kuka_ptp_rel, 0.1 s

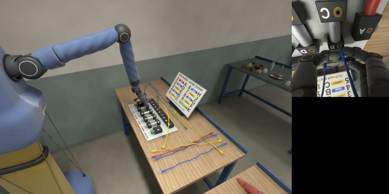R joints -9 107 -69 100 -1 -21 96, 266 -1001 923, 20 -46 -87, 98 2 22, 0, tips 0 -13 158, 15 15 163, -15 3 157. Torso joints 925. Base. Camera -902 -632 1847, 79 -24 -57, -31 -95 -2

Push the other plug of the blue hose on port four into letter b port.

PTP_REL {A1 0.00, A2 -0.24, A3 0.06, A4 -0.18, A5 -0.05, A6 -0.03, A7 -0.08}
